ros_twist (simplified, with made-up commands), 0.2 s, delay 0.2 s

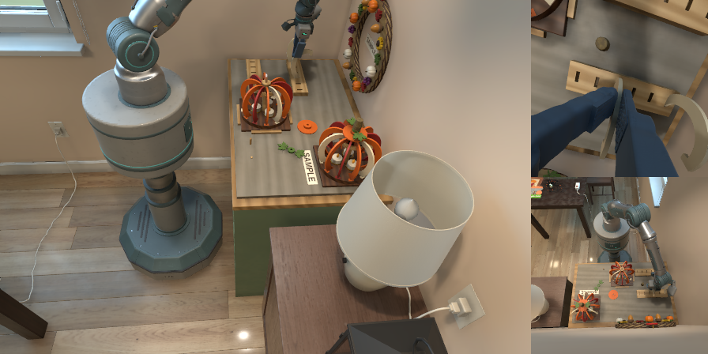R 604 307 966, -4 0 -100, -1 100 0, 5. Base. Camera 321 -987 1755, 10 63 -77, 99 -8 6

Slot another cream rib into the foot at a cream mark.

twist: {linear: {x: -0.082, y: -0.079, z: 0.131}, angular: {x: 0.00, y: 0.00, z: 0.00}}
gripper: {position: 0.000}
cmd_vel: {linear: {x: 0.000, y: 0.000}, angular: {z: 0.00}}
